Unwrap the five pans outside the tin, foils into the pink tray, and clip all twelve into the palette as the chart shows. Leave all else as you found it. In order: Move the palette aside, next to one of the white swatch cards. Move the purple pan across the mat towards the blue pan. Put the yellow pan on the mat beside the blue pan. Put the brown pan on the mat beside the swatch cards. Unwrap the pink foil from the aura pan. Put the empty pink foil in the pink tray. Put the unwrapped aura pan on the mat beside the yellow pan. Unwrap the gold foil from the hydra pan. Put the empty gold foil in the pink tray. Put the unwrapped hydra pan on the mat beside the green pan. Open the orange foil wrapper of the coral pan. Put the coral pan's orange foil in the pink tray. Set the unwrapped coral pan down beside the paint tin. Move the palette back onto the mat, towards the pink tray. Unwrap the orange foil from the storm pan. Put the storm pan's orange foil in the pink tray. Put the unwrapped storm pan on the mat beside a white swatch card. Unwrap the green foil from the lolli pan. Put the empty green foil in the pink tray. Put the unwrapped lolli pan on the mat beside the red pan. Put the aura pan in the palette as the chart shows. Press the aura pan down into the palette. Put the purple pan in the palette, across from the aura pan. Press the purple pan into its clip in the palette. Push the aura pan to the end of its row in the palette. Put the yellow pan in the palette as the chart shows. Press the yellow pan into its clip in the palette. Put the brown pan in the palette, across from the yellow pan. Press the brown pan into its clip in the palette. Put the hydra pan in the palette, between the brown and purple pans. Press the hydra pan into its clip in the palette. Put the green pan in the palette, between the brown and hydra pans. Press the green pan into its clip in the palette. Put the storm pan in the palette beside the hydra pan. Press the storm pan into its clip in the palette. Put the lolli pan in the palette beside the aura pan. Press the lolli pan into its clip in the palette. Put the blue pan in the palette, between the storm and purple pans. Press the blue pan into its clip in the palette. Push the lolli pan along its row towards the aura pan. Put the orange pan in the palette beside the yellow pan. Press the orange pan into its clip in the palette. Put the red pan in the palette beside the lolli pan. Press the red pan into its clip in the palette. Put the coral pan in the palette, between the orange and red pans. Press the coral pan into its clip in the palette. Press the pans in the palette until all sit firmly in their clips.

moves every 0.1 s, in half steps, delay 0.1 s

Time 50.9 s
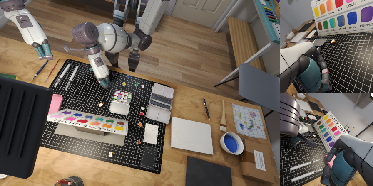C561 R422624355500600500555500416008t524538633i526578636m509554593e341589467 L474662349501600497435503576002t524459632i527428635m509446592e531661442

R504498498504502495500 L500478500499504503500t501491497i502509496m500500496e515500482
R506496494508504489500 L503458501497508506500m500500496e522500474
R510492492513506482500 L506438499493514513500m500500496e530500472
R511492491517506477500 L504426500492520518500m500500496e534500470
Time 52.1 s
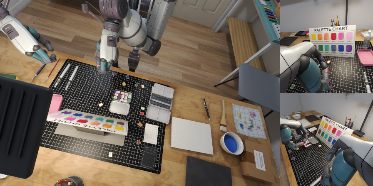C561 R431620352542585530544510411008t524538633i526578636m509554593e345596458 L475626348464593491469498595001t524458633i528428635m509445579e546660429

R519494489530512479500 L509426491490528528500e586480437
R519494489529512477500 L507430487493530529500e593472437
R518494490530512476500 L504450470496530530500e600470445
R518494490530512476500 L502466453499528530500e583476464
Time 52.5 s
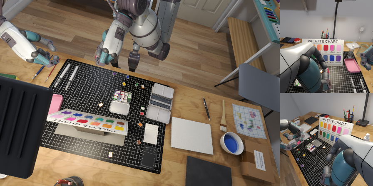C561 R435618350558570543538523411008t524538633i526578636m509554593e348599453 L475610347445584494489500599002t524458633i528428635m509444578e561656416

R518496490530512476500 L501476440503528530500e551484481
R518496492530512476500 L499474441503528530500
R518496492530512476500 L499468453504524528500
R518496492529512477500 L500466470504520523500
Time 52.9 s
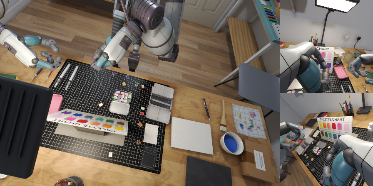C561 R440615348572548550536536414008t524538633i526578636m509554593e352603450 L475603337430571507510500599002t524458633i528428635m509444578e573652409

R518494492529512477500 L491480487502512515500
R518494492530514476500 L483502498
R519494494530514476500 L485510502
R520496496530512476500 L494506501501500502500
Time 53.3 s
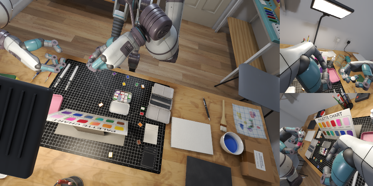C561 R444613347582525551535548420008t524538633i526578636m509554593e354607449 L473599334424564515520500598002t524458633i528428635m509444578e572651408

R520496496529512477500
R521496493529512477500
R520496496530512476500
R520496496530512476500
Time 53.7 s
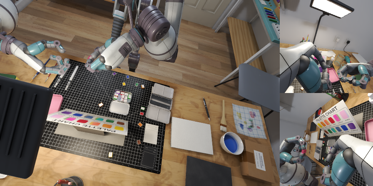C561 R449611345589501546537559428008t524538633i526578636m509554593e357612450 L472600334424563516520500598002t524458633i528428635m509444578e571652408

R520496496530512476500
R523496496530512476500
R523496496530514476500e506518519
R524496498530514476500e504516520
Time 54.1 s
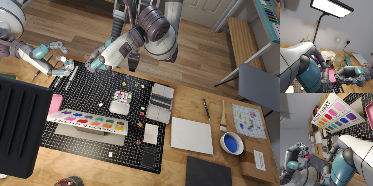C561 R453609344590477536542567439008t524538633i526578636m509554593e360616452 L472600334424563515520500598002t524458633i528428635m509444578e571652408

R521494497530514476500
R522494499530512476500
R522494499529512477500
R524496498530512476500
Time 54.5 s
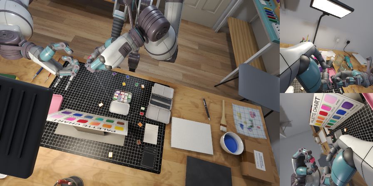C561 R458607343587456520548572450008t524538633i526578636m509554593e361620456 L472600334424563515520500598002t524458633i528428635m509444578e571652408

R524494498532512480500
R524492498534510483500
R522490499535510485500
R522492499536510487500
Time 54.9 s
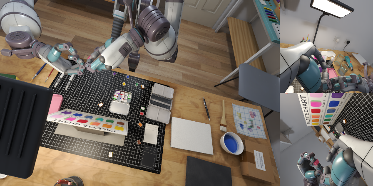C561 R463605342581442502555575462008t524538633i526578636m509554593e362623460 L472600334424563515520500598002t524458633i528428635m509444578e571652408

R519492501533508489500
R516492500526506490500
R513496499518504492500
R509496500513504495500
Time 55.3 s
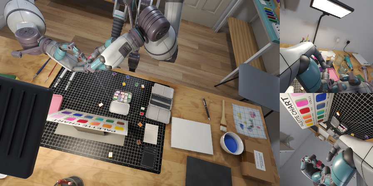C561 R467603341576437483559577477008t524538633i526578636m509554593e361621462 L472600334424563515520500598002t524458633i528428635m509444578e571652408

hold
hold
Lt502492497
hold
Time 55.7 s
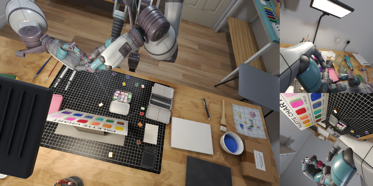C561 R468602341574436478561577480008t524538633i526578636m509554593e360621462 L472600334424563515520500598002t524458633i528428635m509444578e571652408

R501500497
R505492488500498500500
R509486479499496498500
R512482477 L499500498
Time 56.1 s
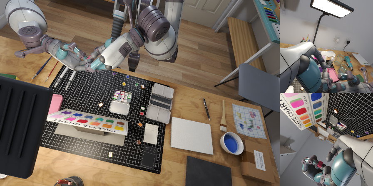C561 R468602340574436478561577480008t524538633i526578636m509554593e360621461 L472600334424563515520500598002t524458633i528428635m509444578e571652408

R513486482
R507490492
hold
hold
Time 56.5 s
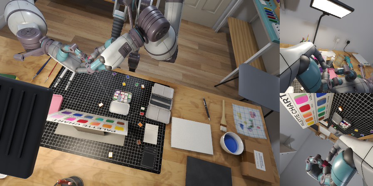C561 R470599336574436480562576481008t524538633i526578636m509554593e362621456 L472600334424563515520500598002t525458633i528428635m509444578e571652408

R500500500
R502500499
R502498499
R502498499e497494495
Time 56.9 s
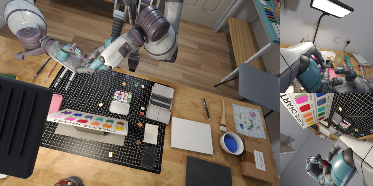C561 R470599336574436480561577481008t524538633i526578636m509554593e362621456 L472600334424563515520500598002t525458633i528428635m509444578e571652408

R504496498
hold
R504498500
R504498500
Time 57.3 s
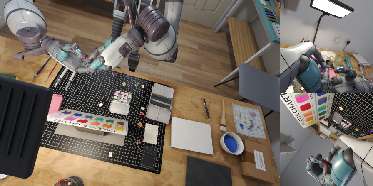C561 R471598336574436480561577481008t524538633i526578636m509554593e362620456 L472600334424563515520500598002t525458633i528428635m509444578e571652408

R504496500
hold
R504496498
R500500500
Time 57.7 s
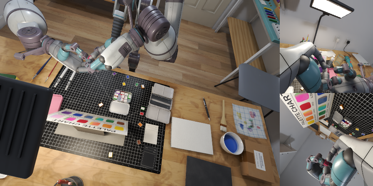C561 R472597336574436480561577481008t524538633i526578636m509554593e362620455 L472600334424563515520500598002t525458633i528428635m509444578e571652408

Ri500501500
hold
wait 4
R500498500
R498494501
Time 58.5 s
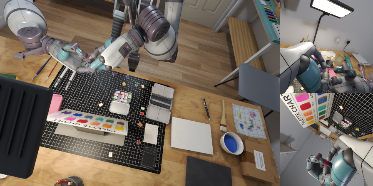C561 R472597336574436480561577481008t524538633i526579635m509554593e362620455 L472600334424563515520500598002t525458633i528428635m509444578e571652408

R494490501
R490488503
R489486504
R489484504i500499500
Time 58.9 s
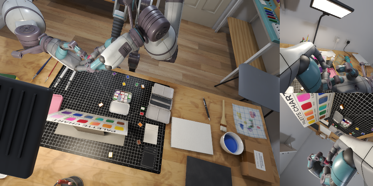C561 R470596336574436480561577481008t524538633i526579635m509554593e361619456 L472599334424563515520500598002t525458633i528428635m509444578e571652408

R489484504
R492486502
R494488501
R496500500
